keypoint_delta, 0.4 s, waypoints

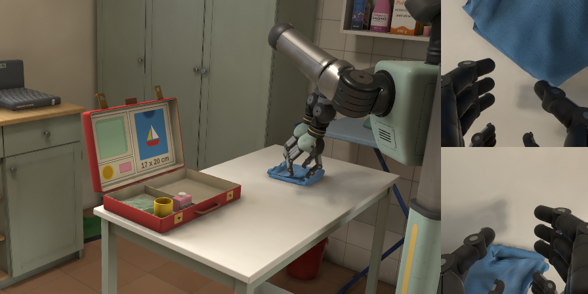R 312 577 1704, -24 96 11, -97 -24 1, 45, tips 0 -32 145, 23 30 147, 0 30 147, -23 30 147. L 316 575 1816, -24 97 -7, 97 24 -3, 45, tips 0 32 145, 23 -30 147, 0 -31 146, -23 -30 147. Base. Camera 662, 2 28 96, 100 -6 0

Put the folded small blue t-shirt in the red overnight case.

R500499500504502500495500499t500499501i500501499m500501500r500501500 L499500501506500501497498499t500500501i500500500m500499500 B491580364
